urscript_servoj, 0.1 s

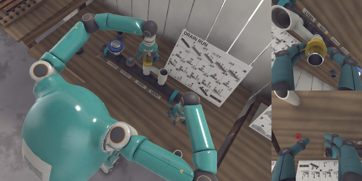R joints 132 115 -98 133 103 -85 -48, 363 -359 164, 1 1 -100, -4 100 1, 40, tips 0 -29 145, 12 28 147, -12 28 147. L joints 127 34 -70 78 -81 98 -158, 525 -41 217, 1 -2 -100, -63 78 -2, 52, tips 0 34 145, 12 -34 146, -12 -34 146. Torso joints 354. Base. Camera -20 -382 1101, 36 28 -89, 62 -78 1
servoj([2.3087, 2.0089, -1.7126, 2.3222, 1.8061, -1.4757, -0.8463]) # right
rq_move(175) # right
set_thumb([0.000, -0.029, 0.145]) # right
set_index([0.012, 0.028, 0.147]) # right
set_middle([-0.012, 0.028, 0.147]) # right
servoj([2.2195, 0.5877, -1.2300, 1.3630, -1.4184, 1.7066, -2.7521]) # left
rq_move(151) # left
set_thumb([0.000, 0.034, 0.145]) # left
set_index([0.012, -0.034, 0.146]) # left
set_middle([-0.012, -0.034, 0.146]) # left
set_torso([0.354])
set_base([0.000, 0.000, 0.0000])

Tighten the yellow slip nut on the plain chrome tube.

rq_move(174) # right
set_middle([-0.012, 0.029, 0.147]) # right
servoj([2.2315, 0.5883, -1.2481, 1.3674, -1.4109, 1.6976, -2.3210]) # left
rq_move(135) # left
set_thumb([0.000, 0.040, 0.145]) # left
set_index([0.012, -0.039, 0.146]) # left
set_middle([-0.012, -0.038, 0.146]) # left
